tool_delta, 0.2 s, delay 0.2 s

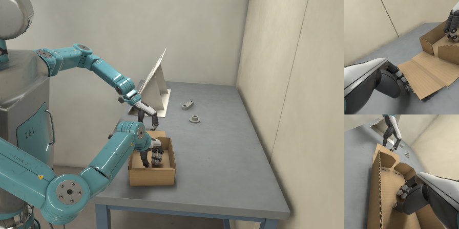R -45 598 863, 5 100 7, 56 -9 82, 21, tips 15 29 124, 21 65 126, 4 65 126. L -78 602 1118, 3 96 -27, -100 3 1, 9, tips 15 -34 124, 21 -59 125, 4 -58 124. Base. Camera 618, 2 42 91, 100 -5 0

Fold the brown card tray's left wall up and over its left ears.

R500498513500500500499t502500501i500500500m500500500 L500500499503535500501t500500500i500499500m500498501
